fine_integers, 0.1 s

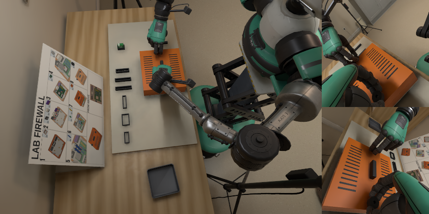R 445 -145 92, 0 -1 -100, 37 93 -1, 17, tips 16 31 124, 24 63 125, 6 64 125, -10 41 57, -22 41 51. L 445 39 93, -1 1 -100, 23 97 1, 17, tips 16 -29 124, 24 -60 125, 7 -62 126, -10 -41 57, -21 -41 52. Base. Camera 545 455 850, -8 -38 -92, -99 13 4
44511,-14493,9191,5948,30808,-118,1702,1591,3101,12375,2395,6253,12483,564,6352,12467,-1002,4138,5661,-2161,4063,5144,44532,3942,9289,-3589,-31130,-118,1652,1578,-2945,12420,2369,-5971,12511,691,-6223,12618,-1018,-4066,5701,-2147,-4062,5202,0,0,0

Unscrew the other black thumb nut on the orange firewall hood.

44587,-14418,9142,344,31378,-35,215,1608,4401,12001,2284,5561,12274,580,5743,12277,-1038,4272,5581,-2138,4101,5103,44660,4113,9360,1926,-31368,-46,162,1638,-4565,11925,2208,-5136,12211,606,-5054,12165,-1028,-4173,5632,-2126,-4111,5155,0,9,3
